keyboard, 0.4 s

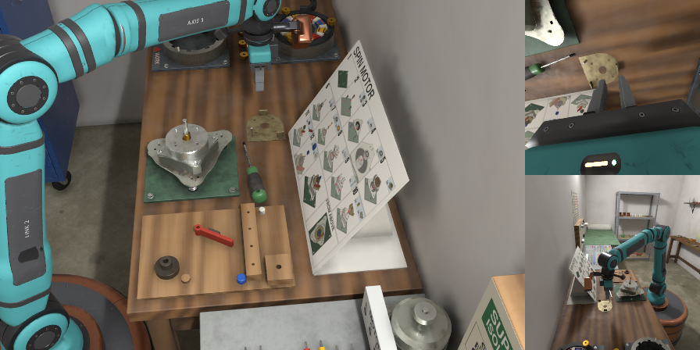R -22 884 1149, -1 100 -1, -11 1 99, 22. Camera 1801, -1 73 69, 100 1 0

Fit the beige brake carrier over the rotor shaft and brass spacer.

> d4 f40 w4
